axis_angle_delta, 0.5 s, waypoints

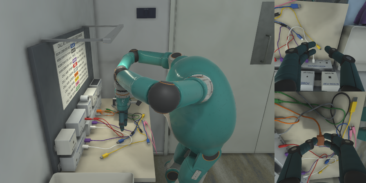R 390 -111 95, -1 4 -100, -99 14 2, 14, tips 0 -14 145, 12 17 146, -12 17 147. L 363 238 183, 4 0 -100, 1 100 0, 23, tips 0 20 145, 12 -20 146, -12 -19 147. Base. Camera 284 1058 682, 1 -93 -38, -100 -1 -1

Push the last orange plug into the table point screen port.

right position: 4.3 -2.3 3.3; rotation: 0.00 0.00 -1.00 39.0; gripper: 0.0; thumb: 0.0 3.4 -2.1; index: 0.0 -2.8 -1.4; middle: 0.0 -2.9 -1.5
left position: 0.0 0.0 0.0; gripper: 2.3; thumb: 0.0 0.0 0.0; index: 0.0 0.0 0.0; middle: 0.0 0.0 0.0
base: 0.0 0.0 0.0
